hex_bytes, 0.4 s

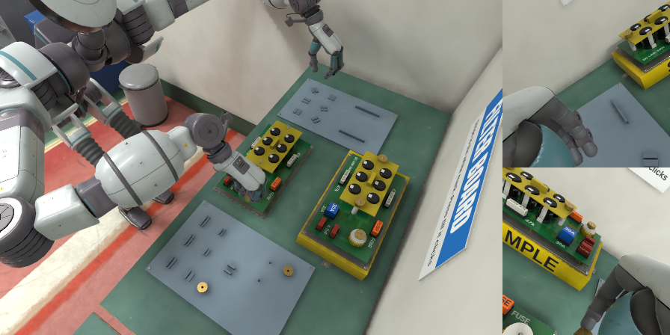R 6 803 481, 2 100 -2, 84 -3 -55, 9, tips 20 37 153, 23 78 155, 9 55 80. L 267 745 974, 1 100 -1, -84 1 54, 29, tips 22 -33 153, 34 -82 155, 9 -83 154. Base. Camera 1721, 1 81 58, 100 -2 0

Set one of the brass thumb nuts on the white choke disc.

AE57878C3800800800FFF8117F8802800800800800800800800800800800800800C0E800800800800800800800800800800800800
